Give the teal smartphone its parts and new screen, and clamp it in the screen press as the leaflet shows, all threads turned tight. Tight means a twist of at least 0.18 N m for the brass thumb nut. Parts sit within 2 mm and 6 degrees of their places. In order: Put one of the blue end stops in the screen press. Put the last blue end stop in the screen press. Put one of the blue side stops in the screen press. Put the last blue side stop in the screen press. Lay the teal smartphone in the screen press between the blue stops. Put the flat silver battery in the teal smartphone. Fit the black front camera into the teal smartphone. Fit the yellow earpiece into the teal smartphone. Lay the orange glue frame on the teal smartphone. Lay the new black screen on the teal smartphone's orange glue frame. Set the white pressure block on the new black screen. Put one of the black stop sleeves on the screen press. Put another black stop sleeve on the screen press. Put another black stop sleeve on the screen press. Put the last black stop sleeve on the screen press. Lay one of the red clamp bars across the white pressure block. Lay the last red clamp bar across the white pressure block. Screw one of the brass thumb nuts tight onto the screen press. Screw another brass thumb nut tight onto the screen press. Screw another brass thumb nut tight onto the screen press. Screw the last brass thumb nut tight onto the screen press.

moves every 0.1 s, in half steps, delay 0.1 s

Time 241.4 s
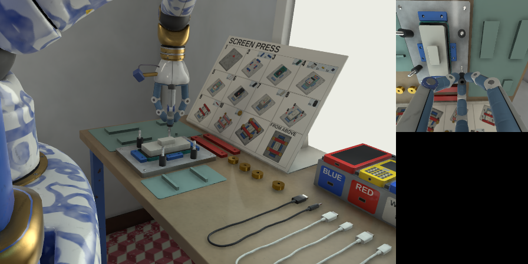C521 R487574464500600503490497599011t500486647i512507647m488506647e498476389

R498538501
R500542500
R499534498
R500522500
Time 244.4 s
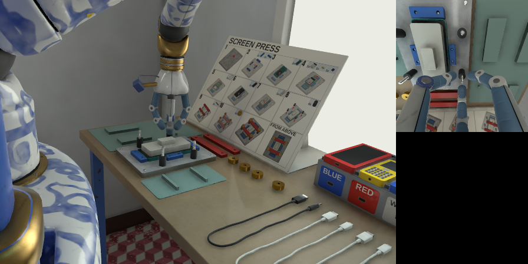C521 R486579464500600503490497599028t500478646i519511646m481511646e499479390

R506486500498504501500t500483500i516509500m485509500
R513488502496510499500t500483500i516509500m484509500
R521494502494516500500t500483500i516509500m484509500
R523498501490520501500t500482500i516509500m484509500
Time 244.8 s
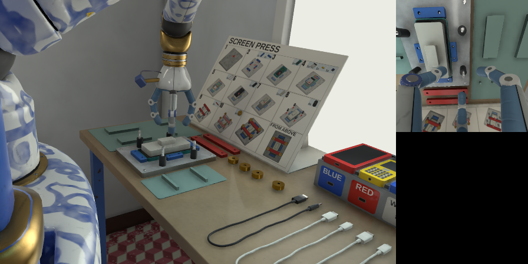C521 R489577464500600501495499600070t500456646i537521646m463521647e499478390

R523500501490524501500t500482500i516509500m484509500
R521502502489524499500t500482500i516509500m484509500
R519502500489524499500t500484500i516509500m484509500
R518500503490524501500t500482500i516509500m484509500
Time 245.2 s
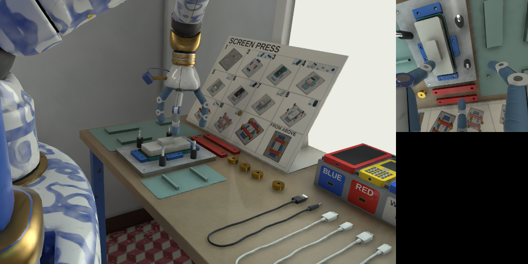C521 R494577464499600493512507599116t500433647i556533647m443532647e498480393

R518500503490524503500t500488500i512507500m488507500
R517502501490522503500
R517502501490522503500t500498500i502501500m498501500
R517500501490524503500
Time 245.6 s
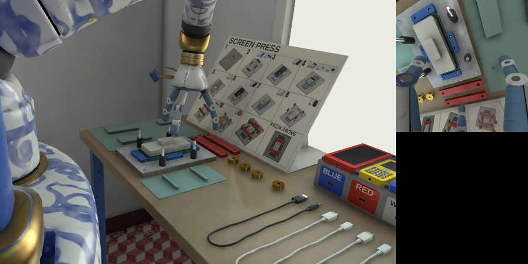C521 R497577464496599486529514595142t500419647i571541647m429541647e498483397

R517502501490524503500
R517502501490524503500
R517500501491524505500
R517500501491522505500
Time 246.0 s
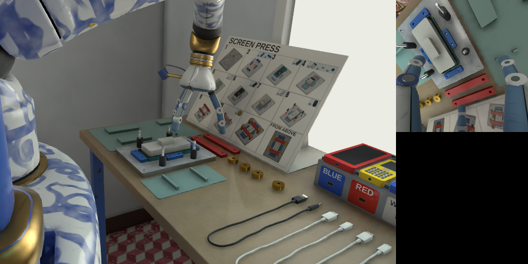C521 R501577464490598481546522586142t500418647i571541647m429541647e498487400

R517502501491522505500
R517502501492524507500
R519502500492524507500
R520502502492522507500
